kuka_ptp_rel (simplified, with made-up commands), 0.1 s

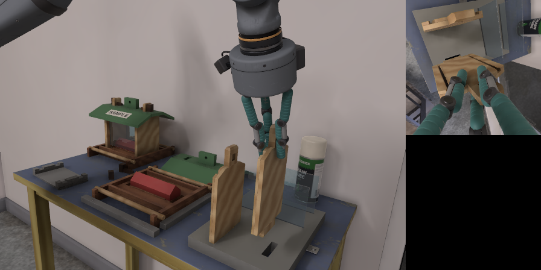R joints 38 -6 47 56 0 77 -25, 693 -299 218, 38 16 -91, 52 78 35, 21. Torso joints 846. Base. Camera 295 -697 385, 51 82 -26, 86 -51 5

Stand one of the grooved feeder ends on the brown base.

PTP_REL {A1 1.16, A2 -0.89, A3 -3.99, A4 4.05, A5 -0.20, A6 0.52, A7 -0.16}
GRIP(10.3)
